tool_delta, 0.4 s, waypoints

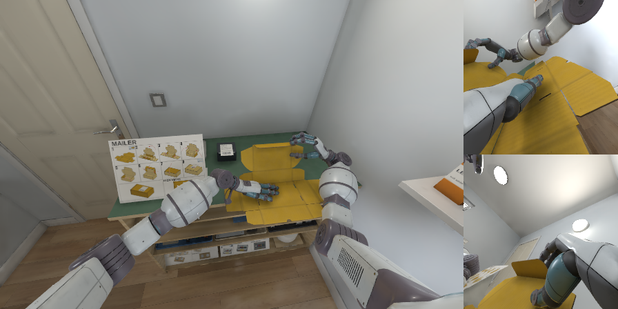R 315 462 636, -95 22 22, -22 -98 4, 61, tips 18 15 153, 31 96 155, 5 97 155. L 120 691 485, 23 97 7, -95 24 -20, 35, tips 73 -128 92, 37 -177 121, 6 -190 126. Base. Camera 1529, 0 62 78, 100 0 0

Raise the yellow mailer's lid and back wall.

R466516467500499548492t503504500i499500500m500500500 L501506510492501500485t499500500i500499497m501521519 B500500500
